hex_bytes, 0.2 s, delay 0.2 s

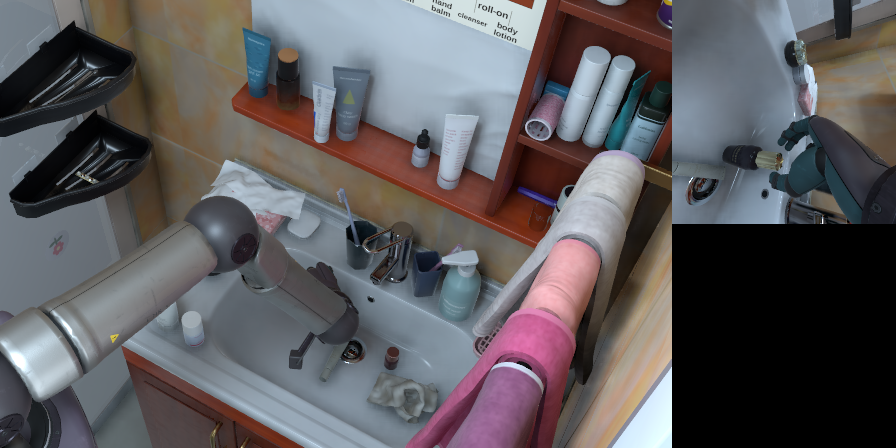R 47 1410 880, 40 82 41, -71 0 70, 41, tips 15 19 125, 24 75 126, 7 75 125, -10 40 66, -21 39 60. Camera 1542, 3 80 60, 100 -4 0

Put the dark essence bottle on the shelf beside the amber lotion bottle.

80080080080080080091C800800800800800800800800800800800800800800800
